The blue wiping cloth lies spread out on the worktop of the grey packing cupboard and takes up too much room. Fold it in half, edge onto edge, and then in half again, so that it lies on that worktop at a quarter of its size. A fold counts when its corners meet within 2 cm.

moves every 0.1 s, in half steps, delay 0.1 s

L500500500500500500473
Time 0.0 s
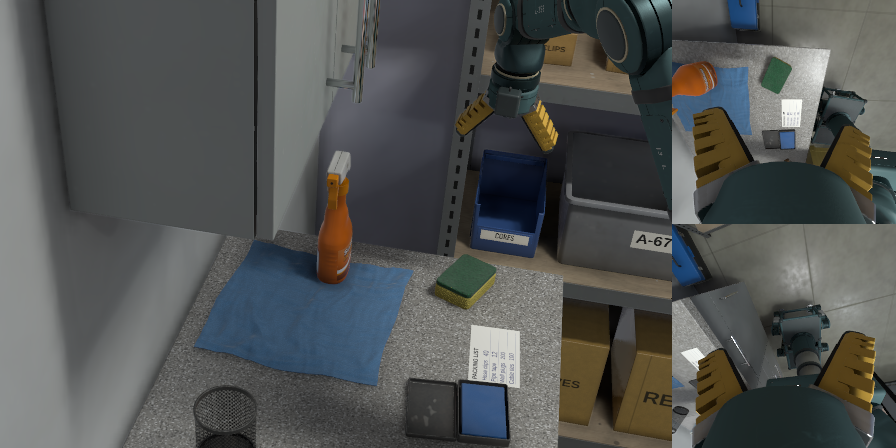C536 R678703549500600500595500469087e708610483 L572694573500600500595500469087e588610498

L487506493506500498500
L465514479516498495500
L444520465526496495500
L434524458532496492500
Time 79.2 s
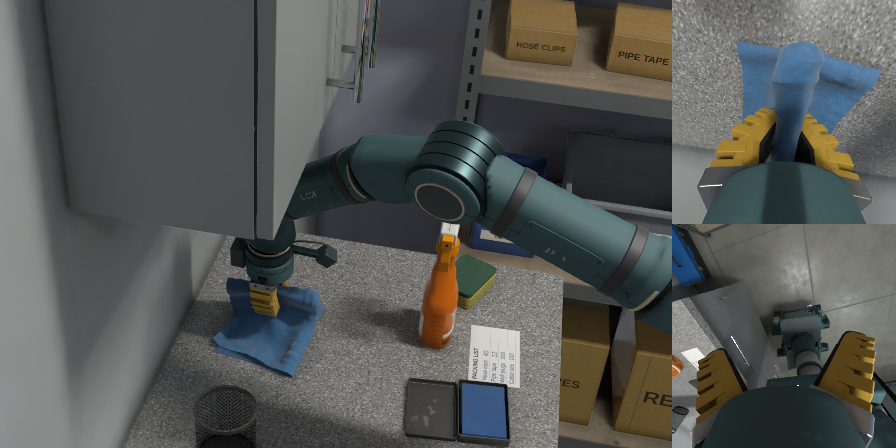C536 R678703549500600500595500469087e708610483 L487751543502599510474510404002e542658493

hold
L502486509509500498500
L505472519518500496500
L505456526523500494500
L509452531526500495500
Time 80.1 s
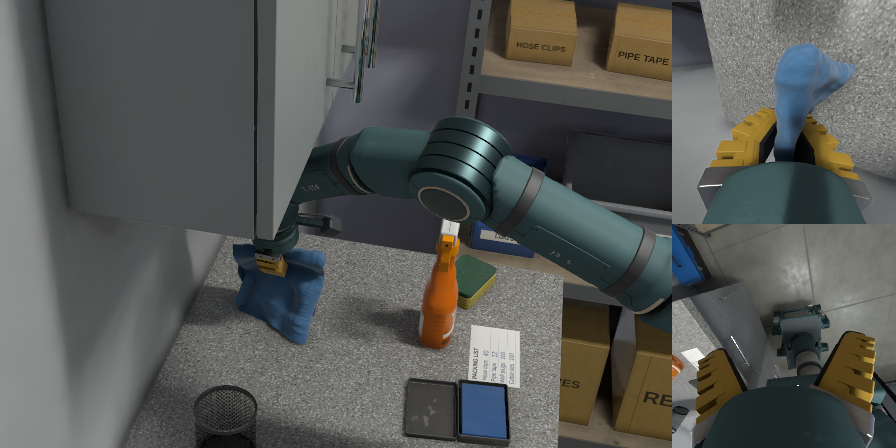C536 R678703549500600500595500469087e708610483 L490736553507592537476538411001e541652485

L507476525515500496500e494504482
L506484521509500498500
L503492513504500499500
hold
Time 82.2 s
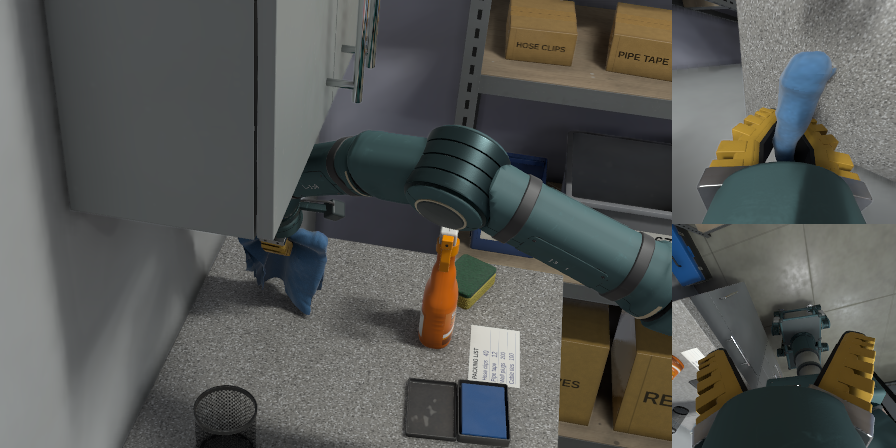C536 R678703549500600500595500469087e708610483 L491732558509588546476547415001e540652482

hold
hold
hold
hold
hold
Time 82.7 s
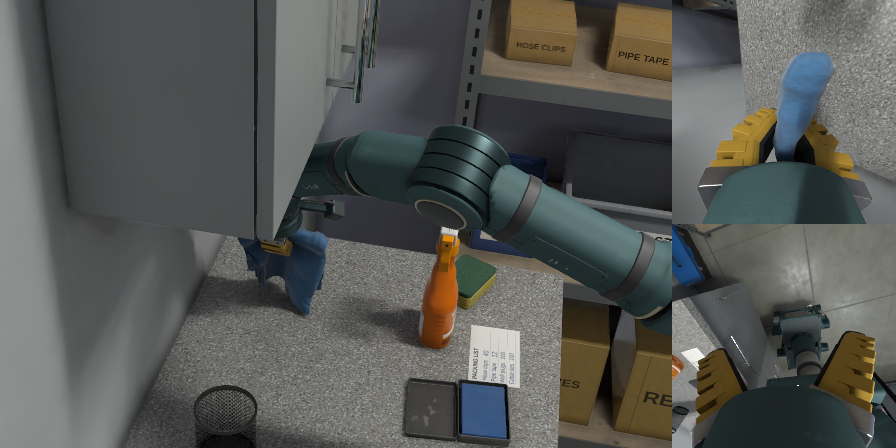C536 R678703549500600500595500469087e708610483 L491732558509588546476547415001e540652482

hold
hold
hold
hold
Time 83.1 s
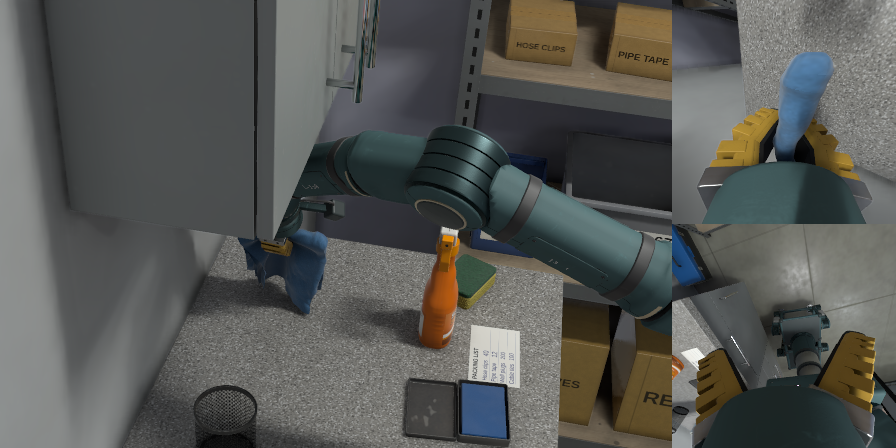C536 R678703549500600500595500469087e708610483 L491732558509588546476547415001e540652482

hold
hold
L496508485
L492516471502500499500
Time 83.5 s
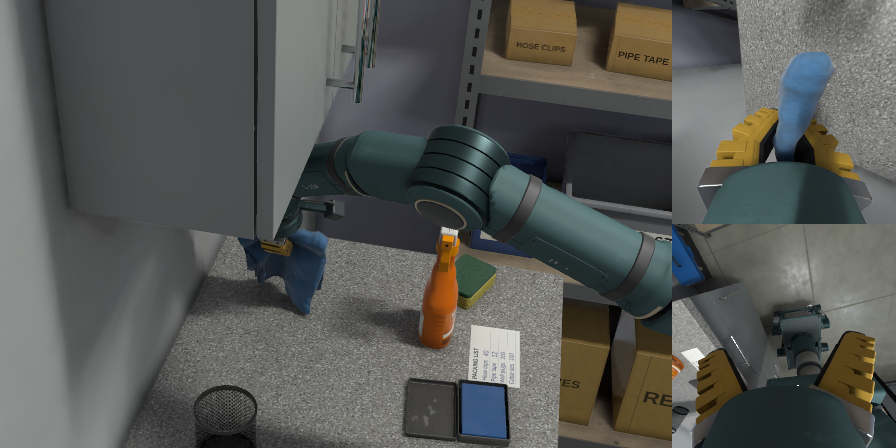C536 R678703549500600500595500469087e708610483 L491732558509588546476547415001e540652482

L487526454504500499500
L486532447504500499500e485518456
L485536443503500498500e482526448
L484538444503500498500e483530450
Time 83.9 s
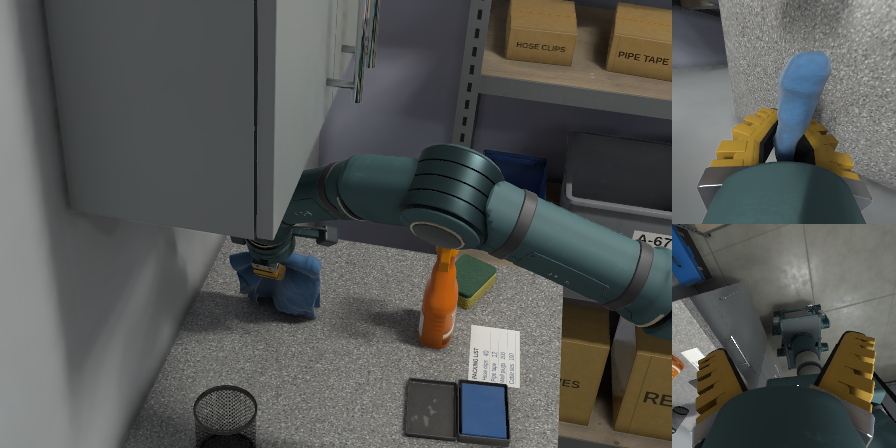C536 R678703549500600500595500469087e708610483 L488738548510587548477549416001e538654475

L484542444504500499500e483534450
L485546446504500499500e485542446
L486546447505500496500e485550443
L487546449e487554444
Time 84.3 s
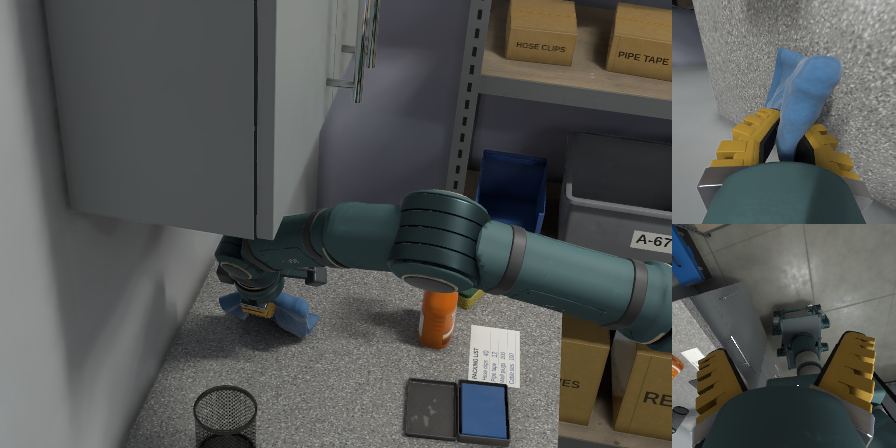C536 R678703549500600500595500469087e708610483 L485746537511586550477551417001e535661465

L488544456504500499500e489554450
L490538465504500499500e493546462
L492532471e495538474
L495522481e498526481
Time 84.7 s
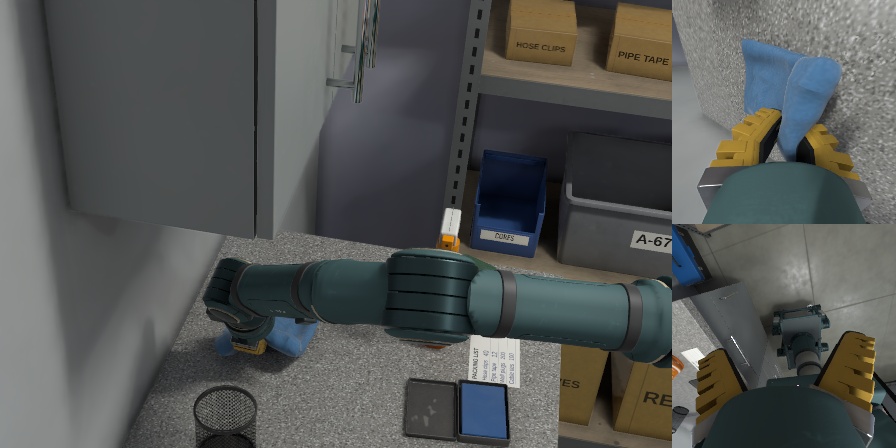C536 R678703549500600500595500469087e708610483 L483755528512584553478554419001e533672454

L497512490
hold
hold
hold
hold
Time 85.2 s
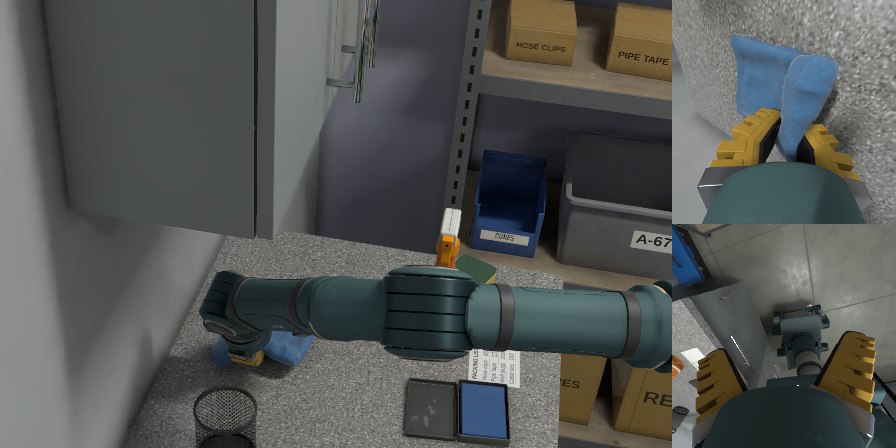C536 R678703549500600500595500469087e708610483 L482757526512584553478554419001e532676452

hold
L500500500500500500526
hold
hold
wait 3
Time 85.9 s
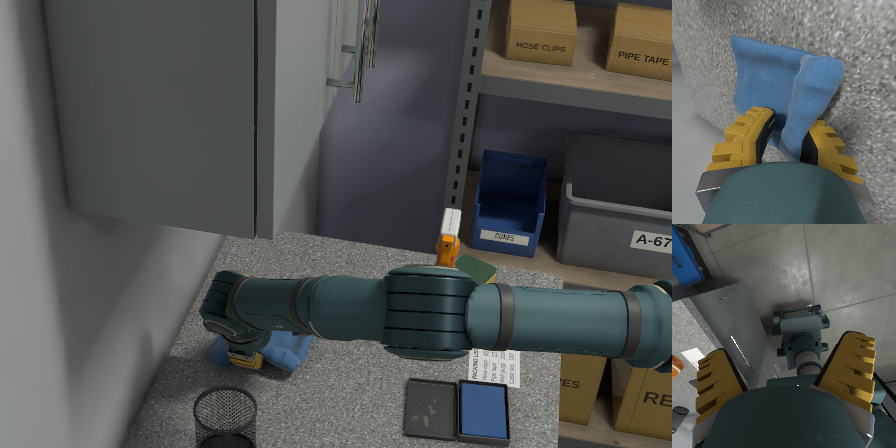C536 R678703549500600500595500469087e708610483 L482757526512584553478554419027e532676452

hold
L499500488490500503500
L494498477478502505500
L491496469469502506500
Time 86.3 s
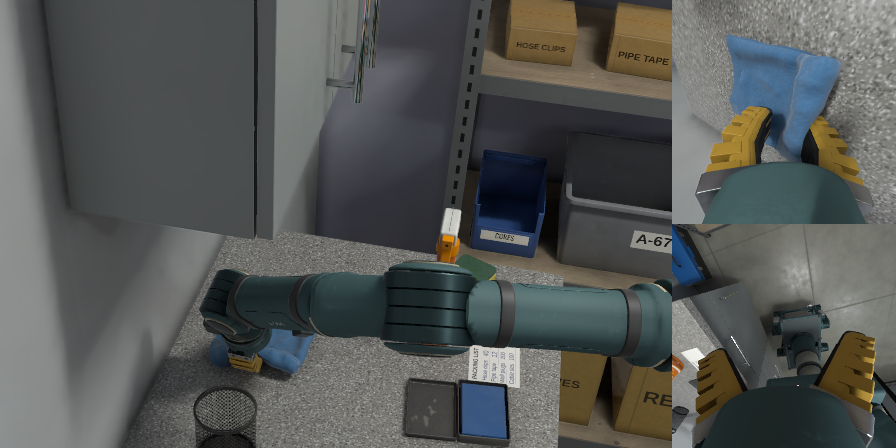C536 R678703549500600500595500469087e708610483 L482757525511587549477550416028e532675453

L490498465467500506500
L491500466469500506500
L492496471471498505500
L496478482475488504500
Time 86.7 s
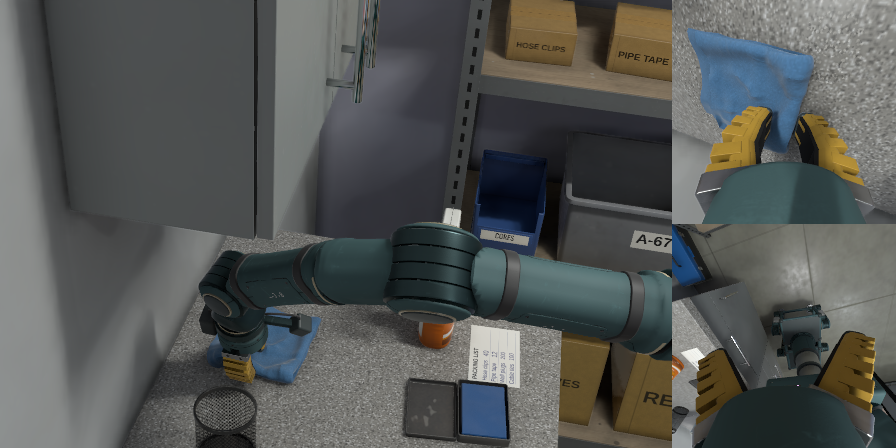C536 R678703549500600500595500469087e708610483 L480757518507595529475530408028e533667459

L501458494481476502500
L510450513484470500500
L517452528484466500500
L523466545483466498500
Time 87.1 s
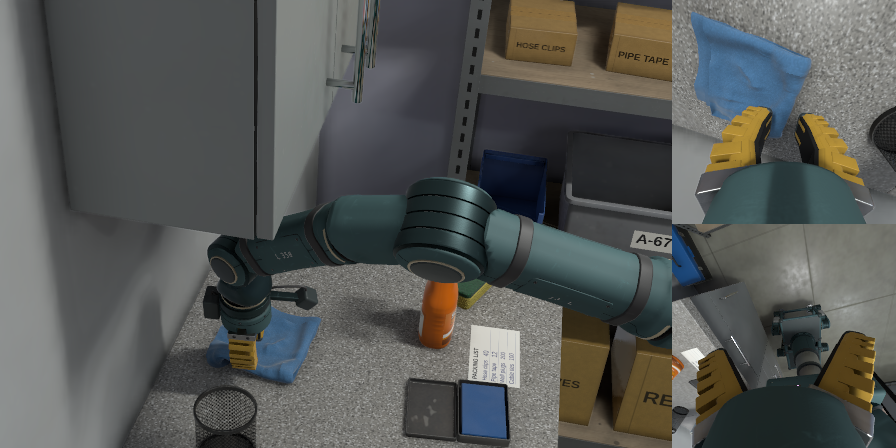C536 R678703549500600500595500469087e708610483 L481749518503599516491517402028e536658465

L527480553482466499500
L529488556483466501500
L529488553484466500500
L525492544489474499500
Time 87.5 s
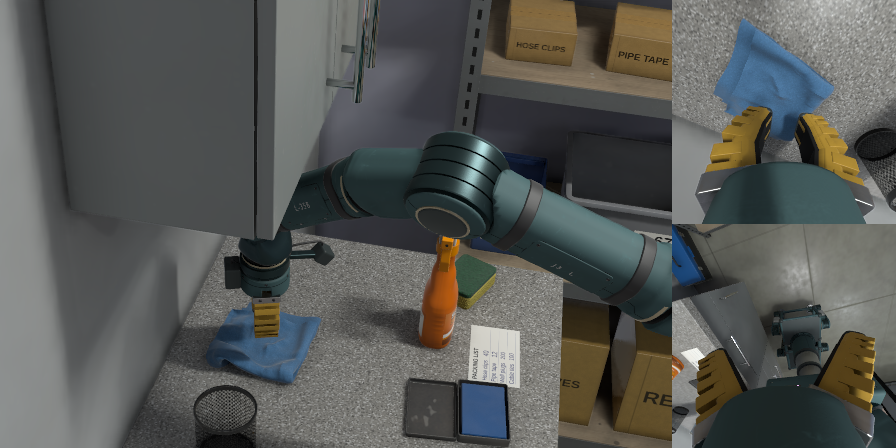C536 R678703549500600500595500469087e708610483 L486744529500600505516505401028e540652477

L518494532493484501500
L508498517
hold
L500500500
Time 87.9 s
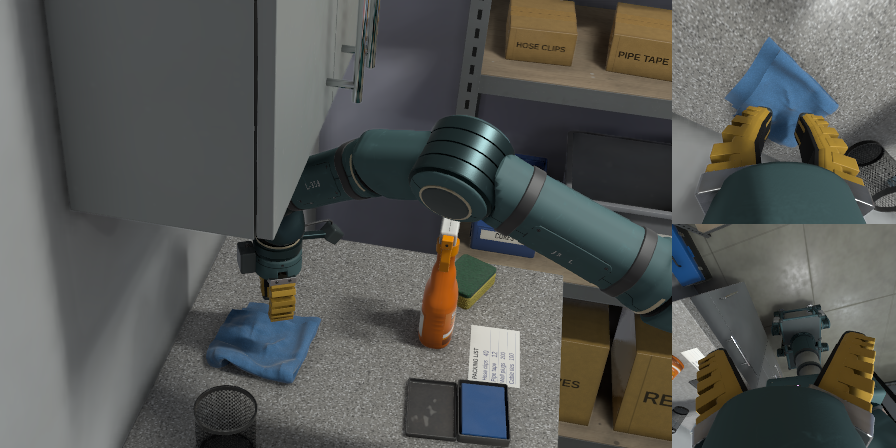C536 R678703549500600500595500469087e708610483 L489743534500600500526500403028e542651484

hold
L500500500500498500500
L507502502500484500500
L514506504500470500500
L518508506500464500500
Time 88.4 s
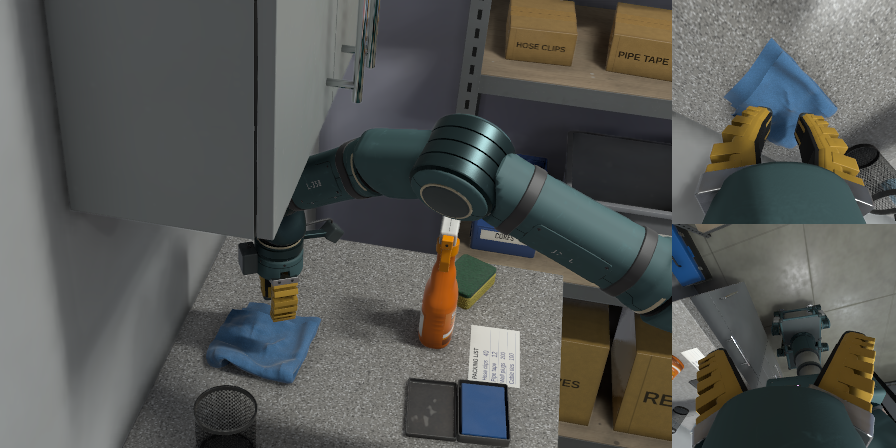C536 R678703549500600500595500469087e708610483 L490743535500600500533500406028e542650484

L519508508499462498500
L516508508500462500500
L516508508500462500500
L517510505500462500500
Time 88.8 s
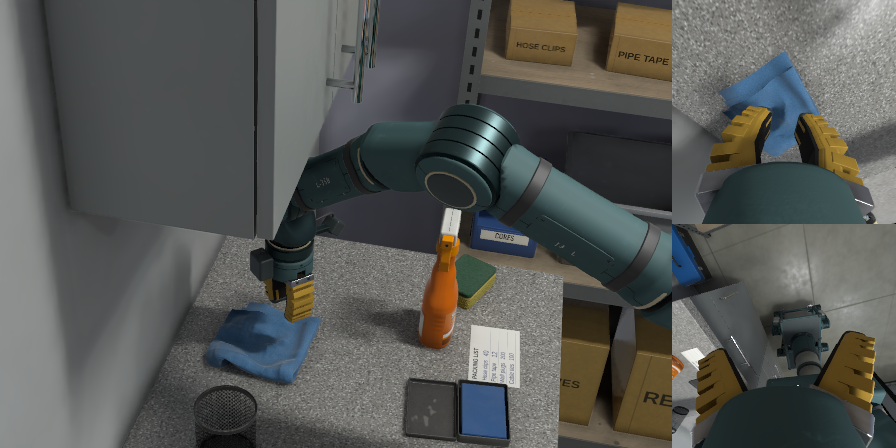C536 R678703549500600500595500469087e708610483 L494745536500600500557500418028e543649487

L518510506500462500500
L518510506500464500500e502498506
L515510506500464500500
L515512506500462500500
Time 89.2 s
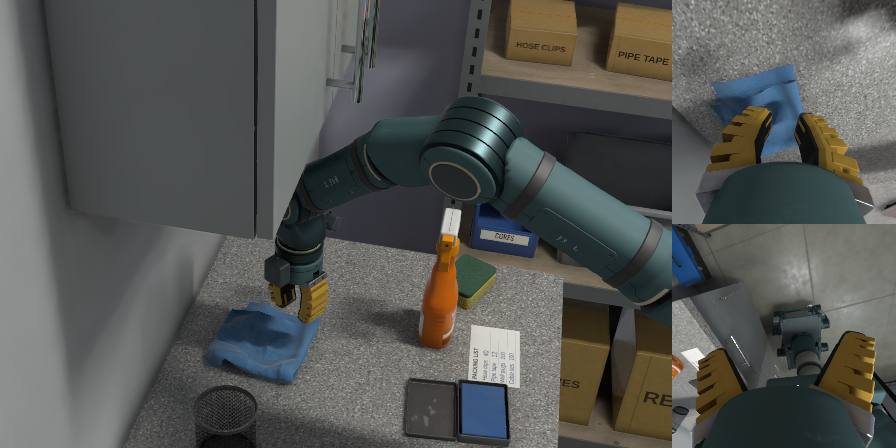C536 R678703549500600500595500469087e708610483 L497747537500600500577500436028e545648489

L515514506500462500500
L515514506500462500500
L511514504500464500500
L507514502500468500500
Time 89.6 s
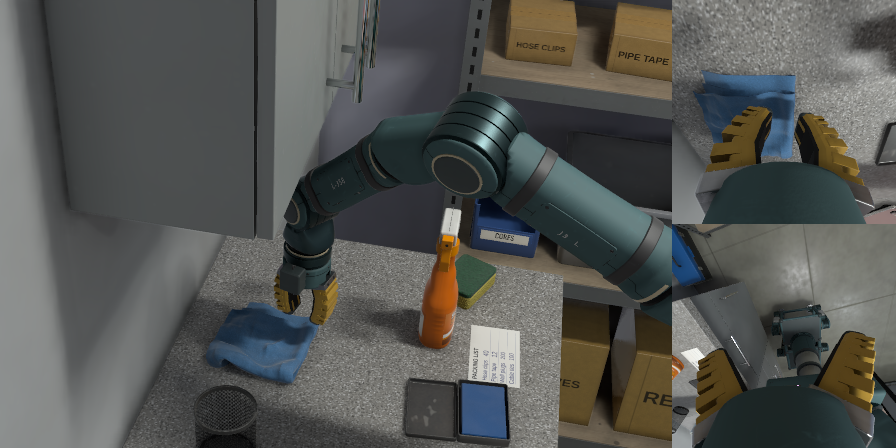C536 R678703549500600500595500469087e708610483 L500750539500600500591500459028e546647491

L504516502500474500500
L503512500500484500500
L503508500
hold
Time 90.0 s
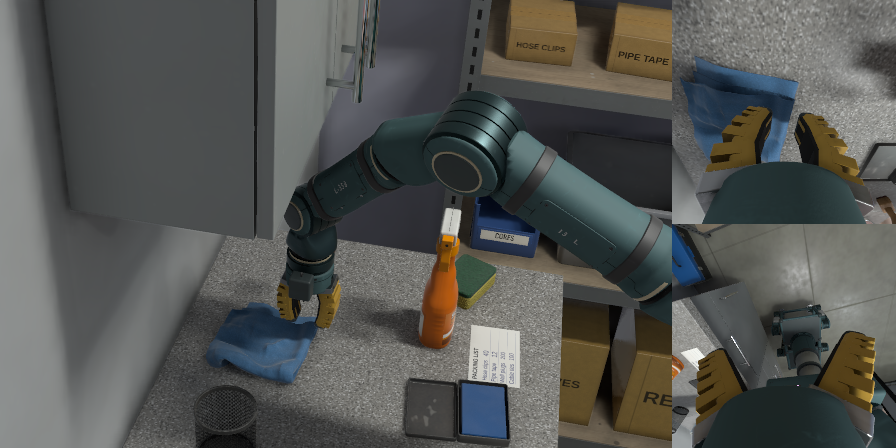C536 R678703549500600500595500469087e708610483 L501753539500600500597500474028e546648493

hold
hold
L500510500
L501520502
L501526502
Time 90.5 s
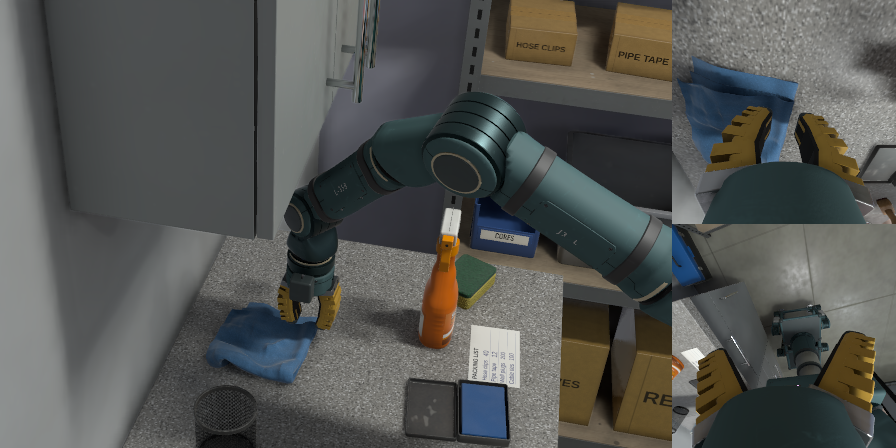C536 R678703549500600500595500469087e708610483 L501754539500600500597500474028e546649494

L501522502
L500518500
L500514500
L500508500
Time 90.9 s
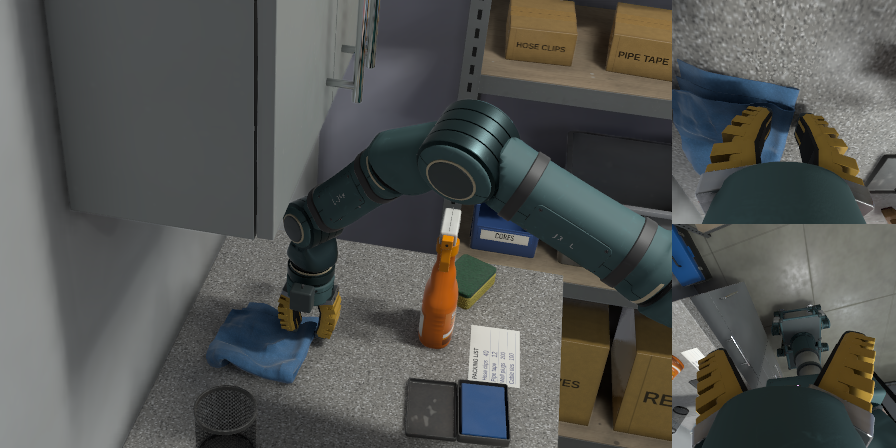C536 R678703549500600500595500469087e708610483 L502759539500600500597500474028e545652495

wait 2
L500500500500500500484
hold
L500500500
hold
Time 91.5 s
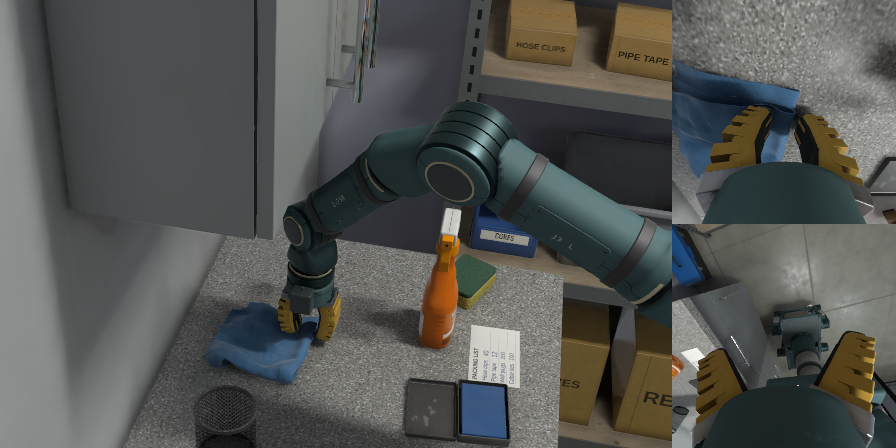C536 R678703549500600500595500469087e708610483 L502759539500600500597500474028e545653495

hold
L500500500500500500496
L500500500500500500493
L500500500500500500493
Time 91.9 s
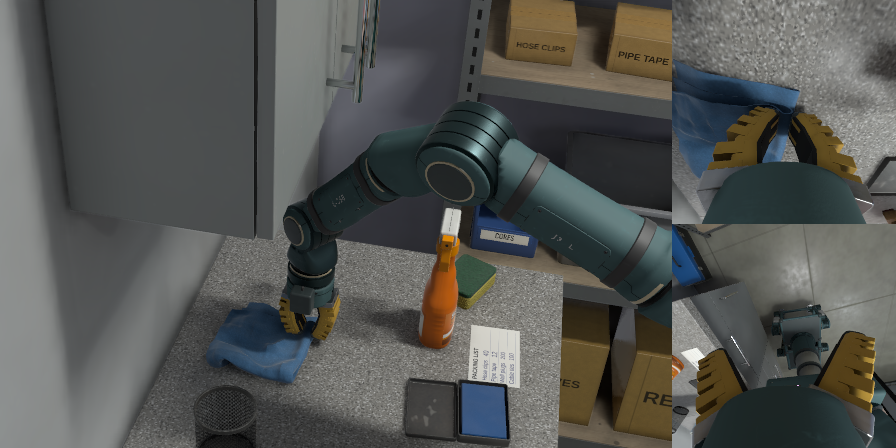C536 R678703549500600500595500469087e708610483 L502759539500600500597500474010e545652495

hold
hold
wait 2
L500500500500500500490
hold
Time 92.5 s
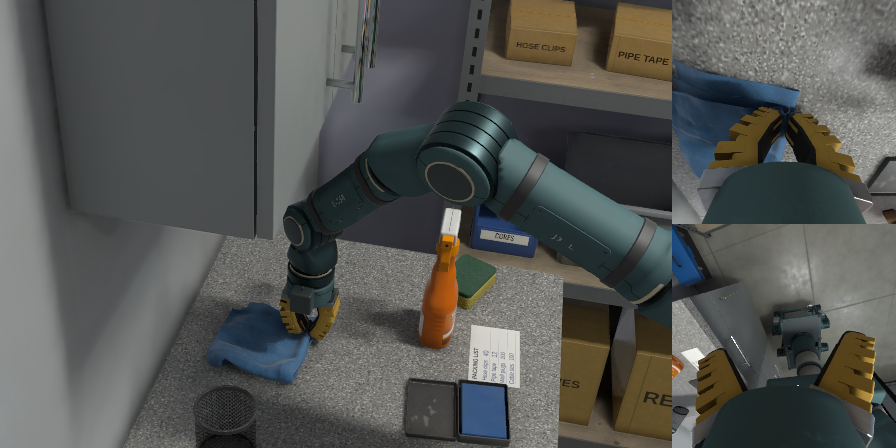C536 R678703549500600500595500469087e708610483 L502759539500600500597500474002e545652495

hold
hold
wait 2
L504494502500504500500
L508488507500506500500
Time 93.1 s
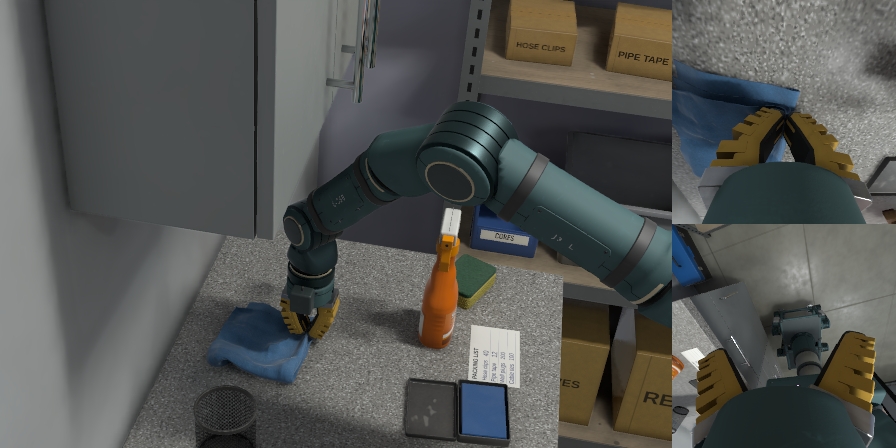C536 R678703549500600500595500469087e708610483 L502759539500600500597500474001e545652495

L513488513500508500500
L514492517500510500500
L514498517500508500500
L511498514500506500500
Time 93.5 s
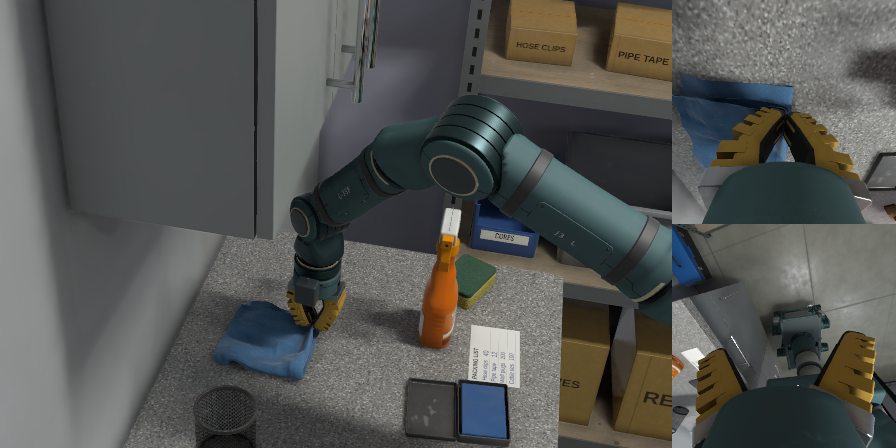C536 R678703549500600500595500469087e708610483 L504757542500600500595500468001e546651496

hold
L502500503
hold
hold
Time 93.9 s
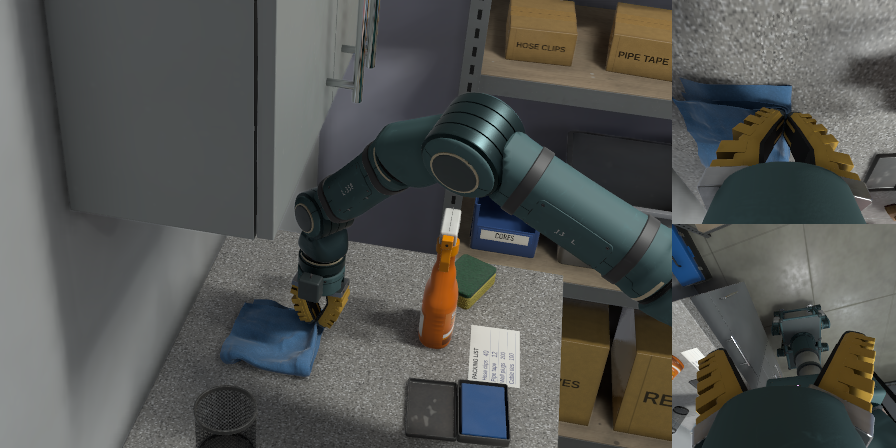C536 R678703549500600500595500469087e708610483 L505757543500600500594500466001e546651497

hold
L499490498
L499480498
L500472500
L503468500
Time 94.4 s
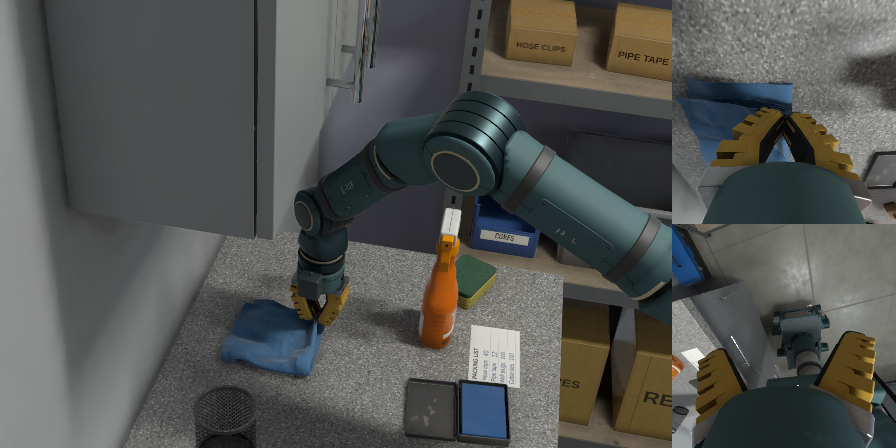C536 R678703549500600500595500469087e708610483 L505755543500600500594500466001e547649496

L505470506
L509476511
L508484514
L507490512
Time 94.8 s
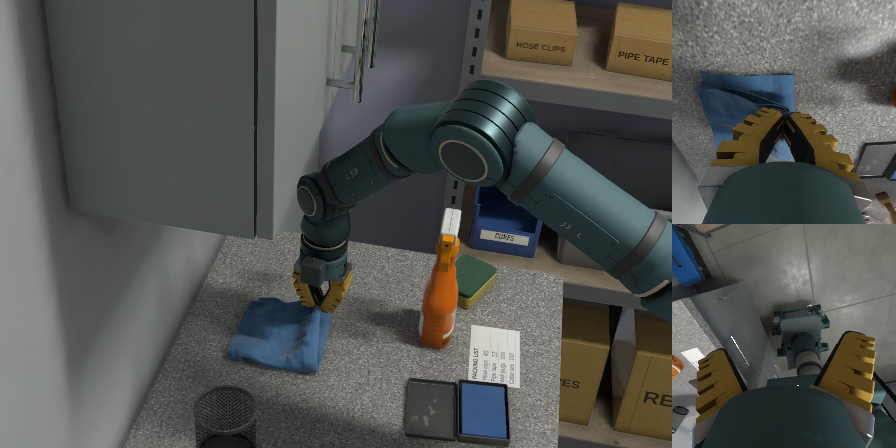C536 R678703549500600500595500469087e708610483 L506749544500600500594500466001e548646496

hold
hold
L500500500
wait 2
L501498502
L504496502
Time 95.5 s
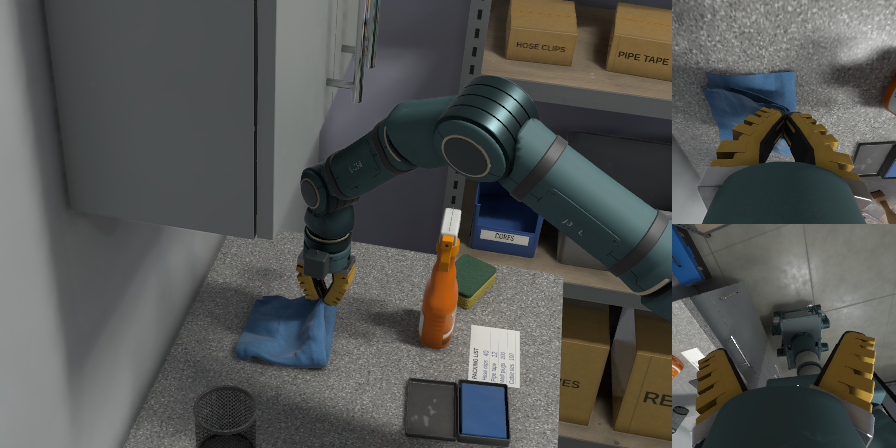C536 R678703549500600500595500469087e708610483 L507748546500600500594500466001e549645496

L506496501
L506496501
L504496502
L504496502
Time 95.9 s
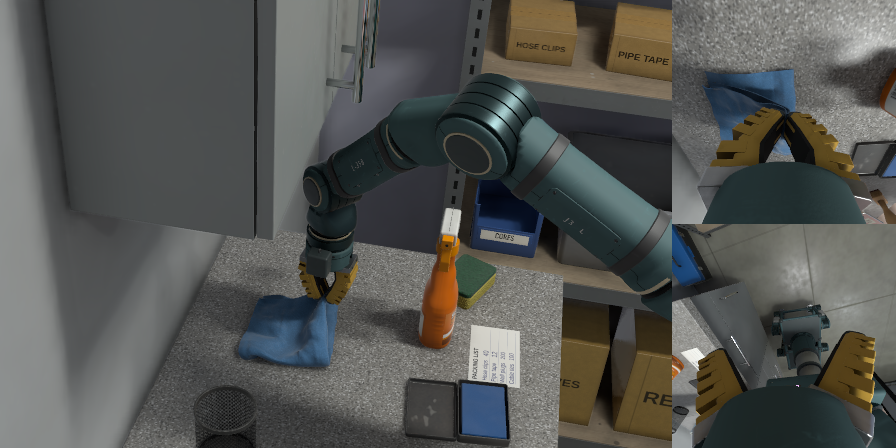C536 R678703549500600500595500469087e708610483 L508747546500600500594500466001e550644496

L504496502
L504496499
L504496499
L504496502
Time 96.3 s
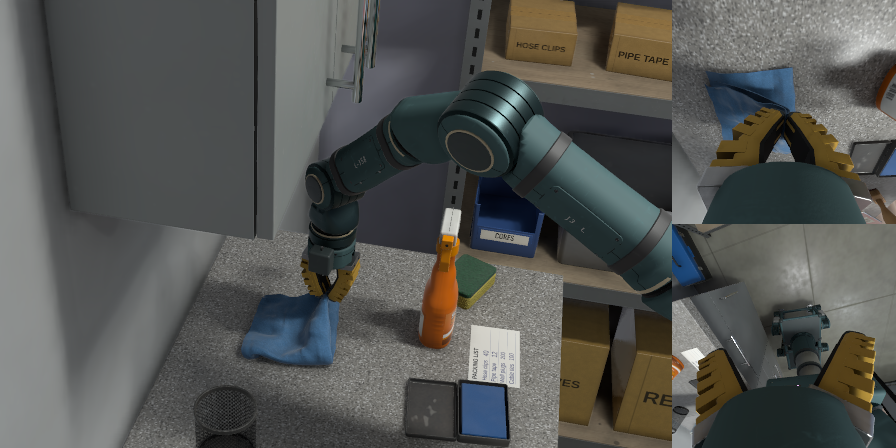C536 R678703549500600500595500469087e708610483 L509747546500600500594500466001e550643496

L504496502
L504496502
L504496499
L506496501
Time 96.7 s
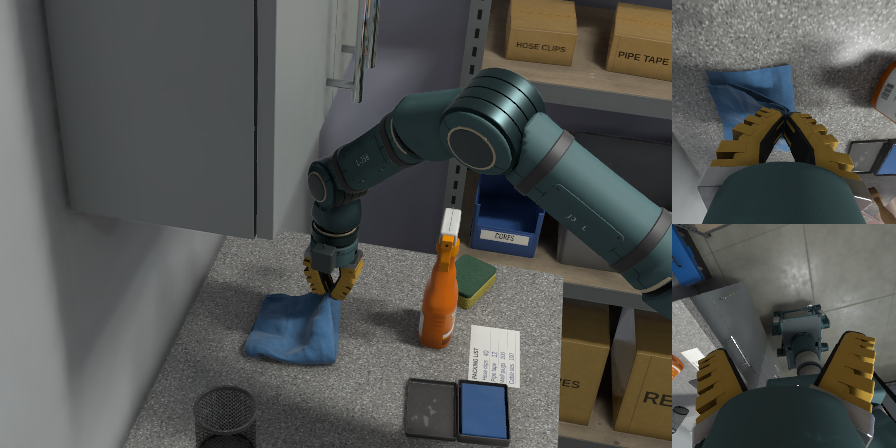C536 R678703549500600500595500469087e708610483 L510746546500600500594500466001e551642496

hold
L504496502
L503496500
L503496500
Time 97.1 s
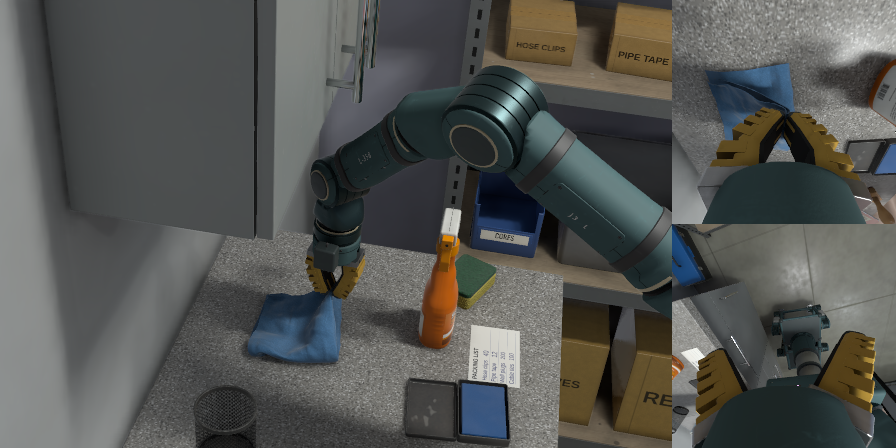C536 R678703549500600500595500469087e708610483 L511745547500600500594500466001e551641496

L503498500
hold
hold
hold
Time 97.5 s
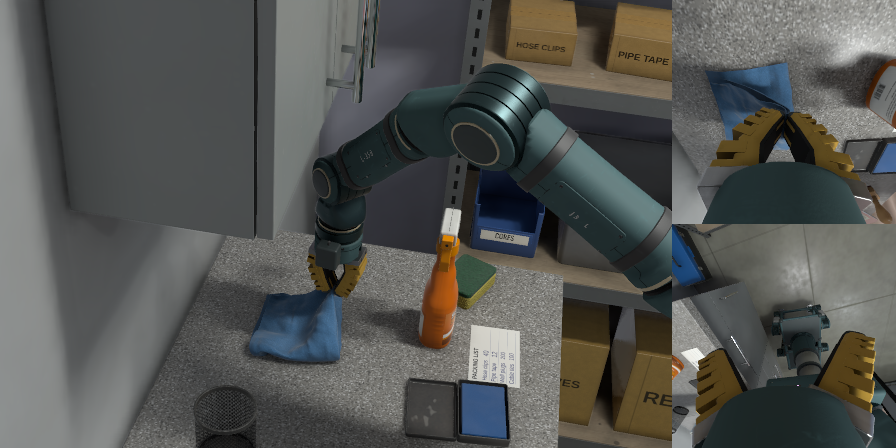C536 R678703549500600500595500469087e708610483 L511744547500600500594500466001e551641496

hold
L502508506500496500500
L505516509500492500500
L507526515500488500500
L505530516500486500500
L506536518500484500500
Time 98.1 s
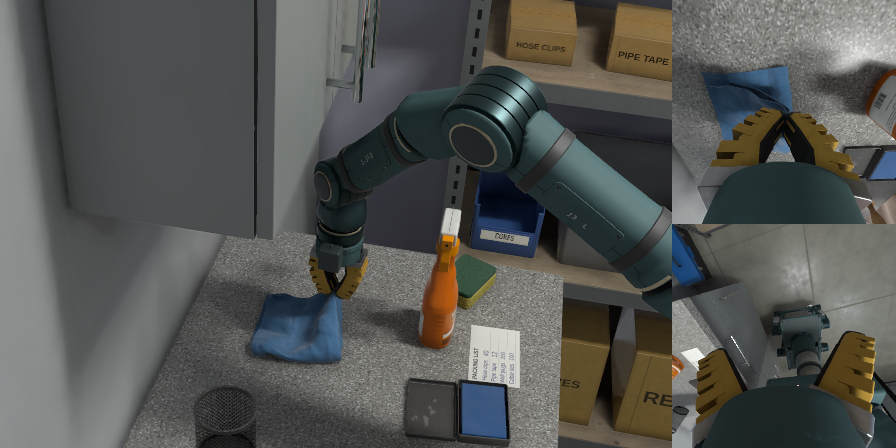C536 R678703549500600500595500469087e708610483 L512747548500600500596500471001e551643498

L506536513500484500500
L506534511500484500500
L505530509500486500500
L502524506500492500500
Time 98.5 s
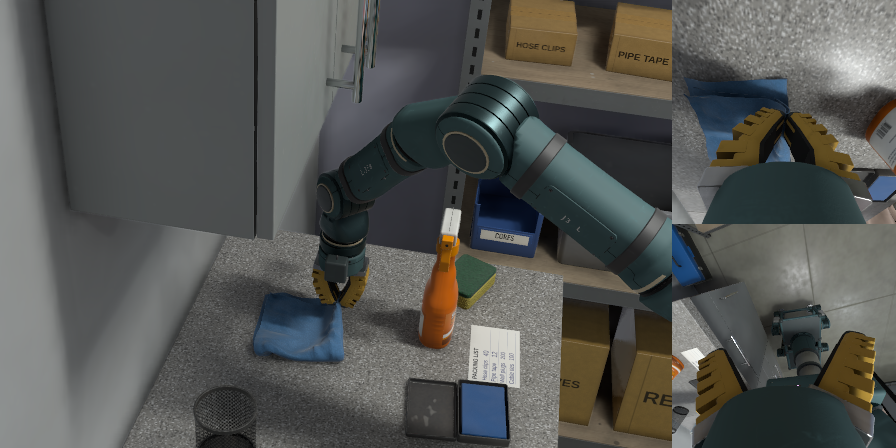C536 R678703549500600500595500469087e708610483 L513755551500600500598500482001e550648502

L501518504500496500500
L501510502
hold
hold
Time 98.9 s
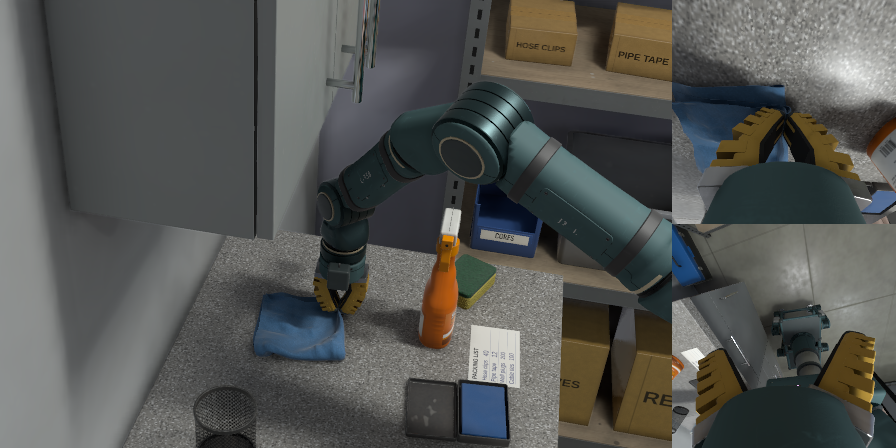C536 R678703549500600500595500469087e708610483 L514759552500600500599500486001e550651504

hold
hold
hold
L500500500500500500518
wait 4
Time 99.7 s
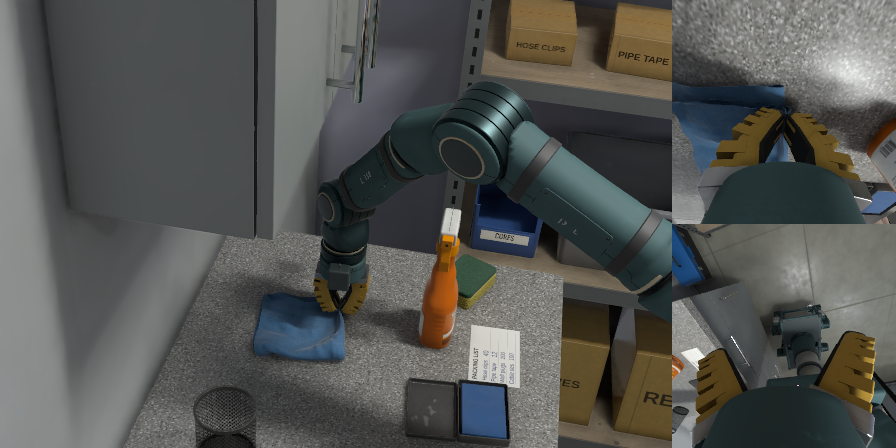C536 R678703549500600500595500469087e708610483 L514759552500600500599500486009e550651504

hold
L500494500
L500484500
L500476500
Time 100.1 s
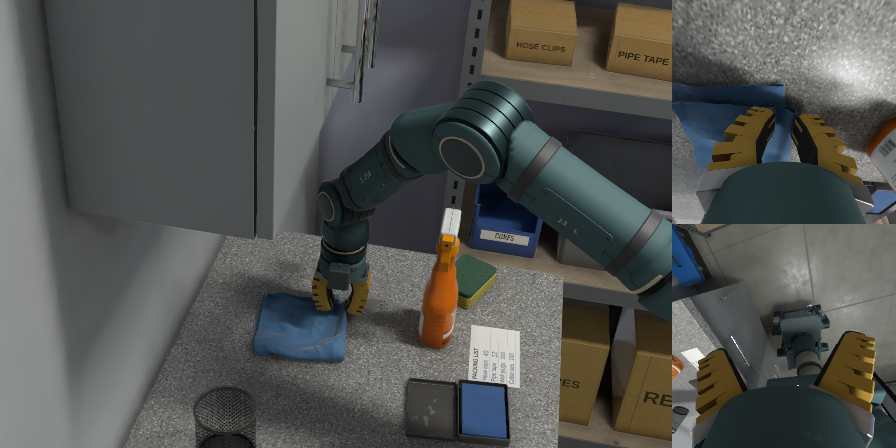C536 R678703549500600500595500469087e708610483 L514758552500600500599500486020e550651504

L500474500
L498478501500508500530
L500488503500524500500
L498496504500534500500e490506487
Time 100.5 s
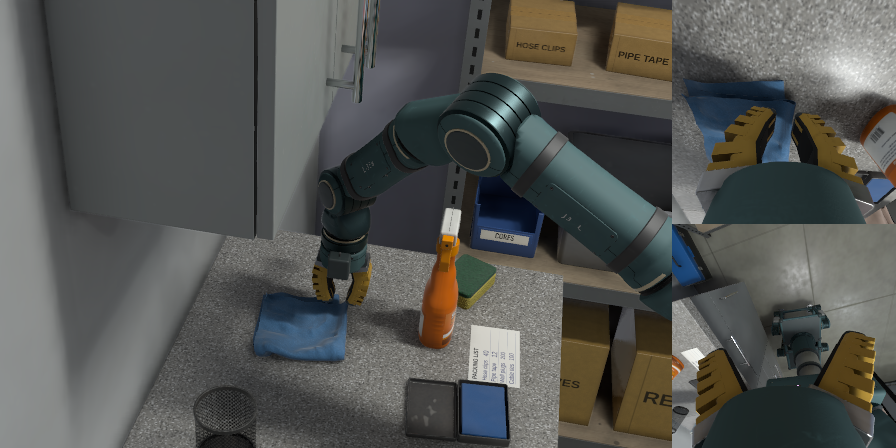C536 R678703549500600500595500469087e708610483 L514753553500600500598500482020e551647503

L499498506500540500500
L499498506500540500500
L501498504500540500500
L499498506500538500500
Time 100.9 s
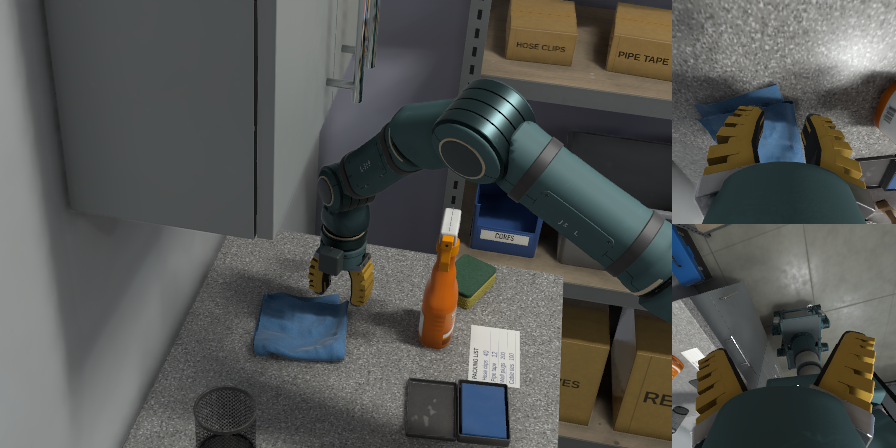C536 R678703549500600500595500469087e708610483 L513753554500600500590500456051e549648501

L498498504500538500500
L498498504500540500500
L500498503500540500500
L499498506500540500500
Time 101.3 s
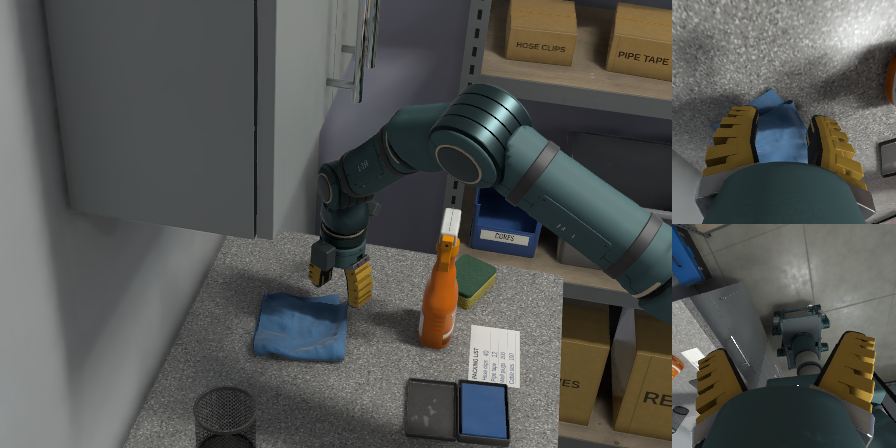C536 R678703549500600500595500469087e708610483 L513752554500600500573500432052e548649500

L499498506500538500500
L499498506500538500500
L499498506500538500500
L499498506500540500500
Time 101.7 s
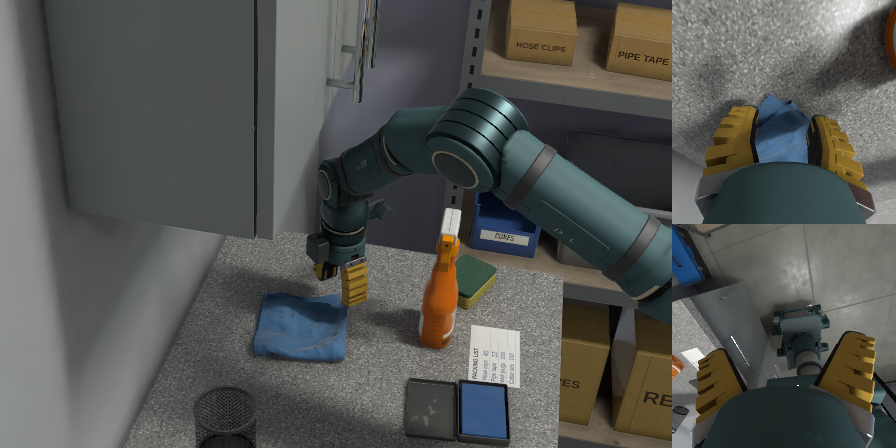C536 R678703549500600500595500469087e708610483 L513752556500600500552500414052e547650499

L501498504500538500500
L500498503500538500500
L498496504500540500500
L499496506500538500500
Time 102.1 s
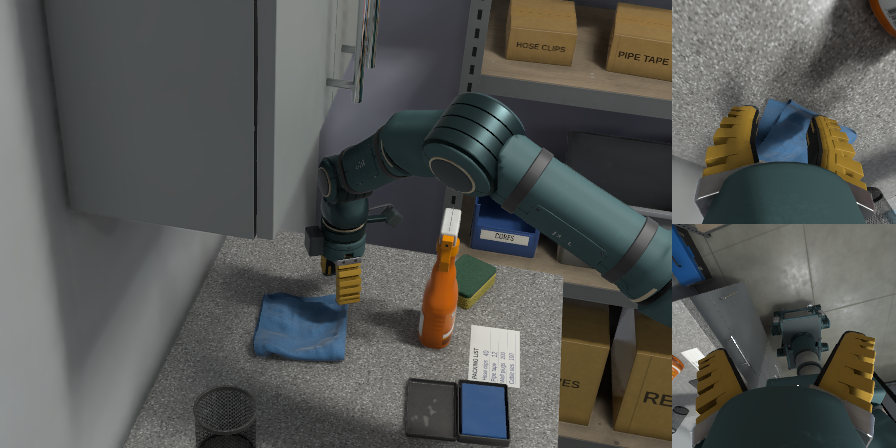C536 R678703549500600500595500469087e708610483 L513751556500600500526500403052e546651498

L499498506500536500500
L501498504500526500500
L498500501500512500500
hold
